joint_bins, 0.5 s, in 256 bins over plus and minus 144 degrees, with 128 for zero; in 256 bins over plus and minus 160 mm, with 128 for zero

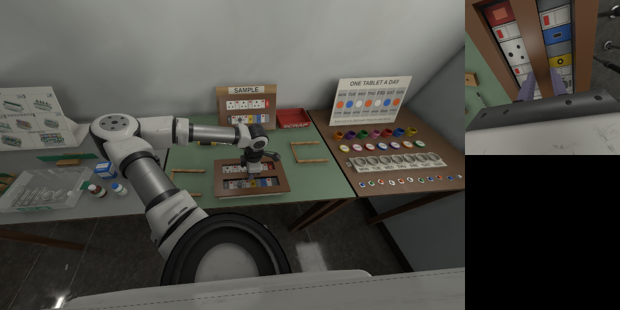R joints -46 98 103 131 92 75 6, 583 -107 68, 0 0 -100, -100 0 0, 30. Torso joints 664. Base. Head -4 53. Camera 244 -6 648, 61 -5 -79, -8 -100 0

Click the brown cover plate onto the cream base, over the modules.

128 127 130 128 130 127 128 0 128 128 128 128 128 128
